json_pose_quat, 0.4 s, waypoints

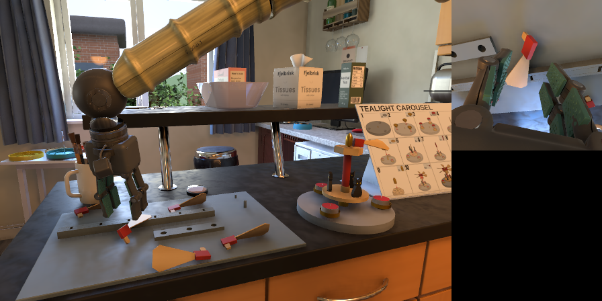R 834 -27 79, 14 -18 -97, 81 58 1, 50. Base. Camera 293 205 311, 70 -68 -21, -69 -72 0
{"arm": {"position": [0.834, -0.027, 0.079], "rotation": [0.105, 0.453, 0.884, -0.046], "gripper": 0.050}, "base": [0.000, 0.000, 0.000]}

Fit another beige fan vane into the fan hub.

{"arm": {"position": [0.855, -0.011, 0.084], "rotation": [-0.012, 0.403, 0.878, -0.260]}}
